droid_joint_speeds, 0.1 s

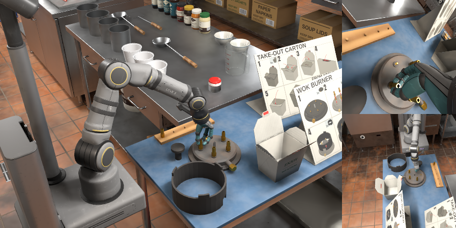R joints -29 24 -36 108 26 39 -25, 475 3 951, -36 -3 -93, 93 7 -36, 11, tips 13 28 104, 20 50 105, 5 53 105. Torso joints 575. Base. Camera -234 -1020 1906, 42 72 -55, 85 -53 -5

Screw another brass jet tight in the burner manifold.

[-0.89, 0.46, -0.93, -0.03, -0.01, 0.33, 2.35, 1.00, 0.000, 0.000, 0.000, 0.000, 0.000, 0.000, 0.000, 0.000, 0.000, 0.004, 0.000, 0.000, 0.00]
